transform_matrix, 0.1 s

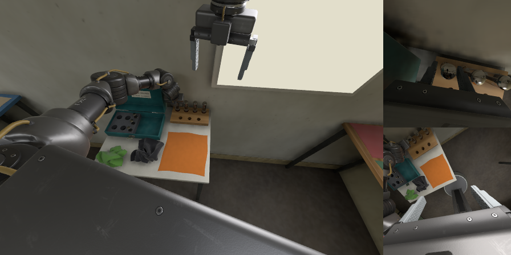R 451 74 533, 0 0 -100, 0 -100 0, 110. L 698 338 83, 41 10 -91, 25 -97 0, 46. Base. Head 20 55. Camera 118 25 741, 54 20 -82, 34 -94 0
right matrix: 1.000 0.000 0.000 0.451 0.000 -1.000 0.000 0.074 0.000 0.000 -1.000 0.533; gripper: 0.110
left matrix: 0.878 0.249 0.409 0.698 0.226 -0.969 0.103 0.338 0.422 0.002 -0.907 0.083; gripper: 0.046
base: 0.000 0.000 0.000
head: 0.348 0.959

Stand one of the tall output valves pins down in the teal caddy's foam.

right matrix: 1.000 0.000 0.000 0.451 0.000 -1.000 0.000 0.075 0.000 0.000 -1.000 0.533
left matrix: 0.878 0.249 0.408 0.698 0.227 -0.968 0.103 0.338 0.421 0.002 -0.907 0.082; gripper: 0.043
head: 0.350 0.958
